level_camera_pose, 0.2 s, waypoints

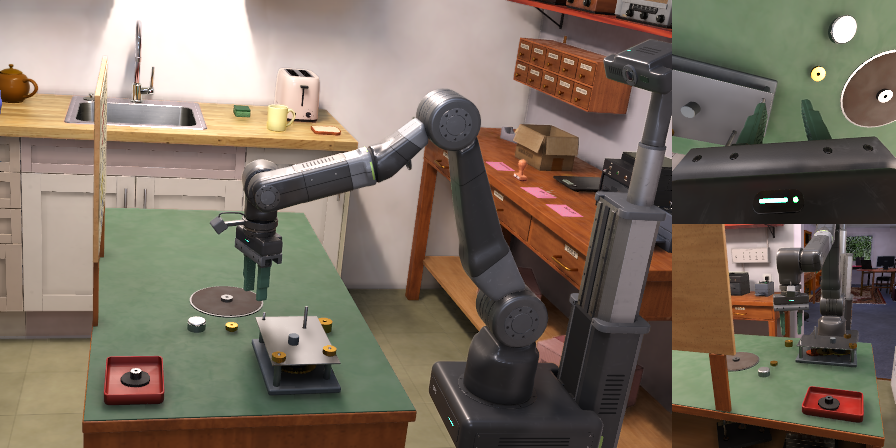R -93 681 1567, 1 100 0, -55 0 83, 42. Base. Camera 798, 3 32 95, 99 -10 0
R477670642501600500445500583042 B500500500

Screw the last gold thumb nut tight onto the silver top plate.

R469677649501600500422501563042
